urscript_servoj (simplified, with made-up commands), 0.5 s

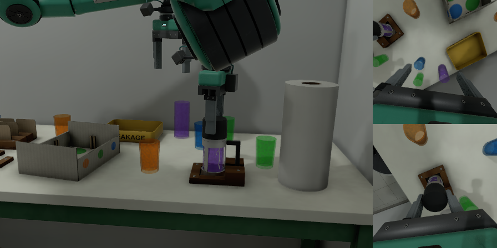R joints 34 4 -53 72 29 -91 107, 560 7 120, -1 -1 -100, 86 52 -1, 53. L joints 37 27 -39 85 42 -100 32, 622 238 225, 0 0 -100, 0 100 0, 110. Torso joints 886. Base. Camera -6 -561 326, 63 74 -25, 76 -65 1
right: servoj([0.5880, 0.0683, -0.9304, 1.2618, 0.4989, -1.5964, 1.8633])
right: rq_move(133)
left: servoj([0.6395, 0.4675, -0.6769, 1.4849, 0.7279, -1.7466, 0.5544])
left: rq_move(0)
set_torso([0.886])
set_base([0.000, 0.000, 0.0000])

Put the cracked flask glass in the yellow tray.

right: servoj([0.7240, 0.1484, -1.1722, 1.2672, 0.7104, -1.4994, 0.8736])
right: rq_move(150)
left: servoj([0.6404, 0.4674, -0.6767, 1.4845, 0.7284, -1.7474, 0.5542])
set_base([0.000, 0.000, -0.0002])
